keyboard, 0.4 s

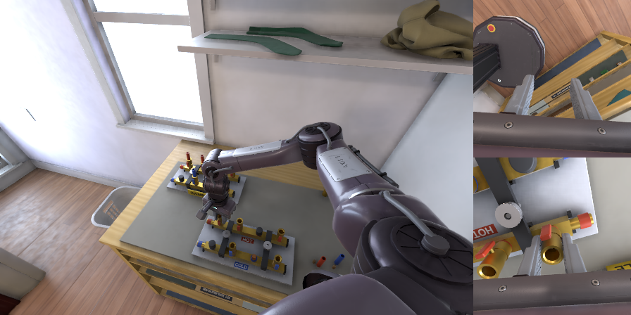R -62 678 404, 0 100 1, -88 0 48, 24. L -308 581 14, 0 100 0, -54 0 84, 46. Base. Camera 764, 0 67 75, 100 0 0

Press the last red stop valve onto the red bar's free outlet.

R> r17 w2 x24 L> w2
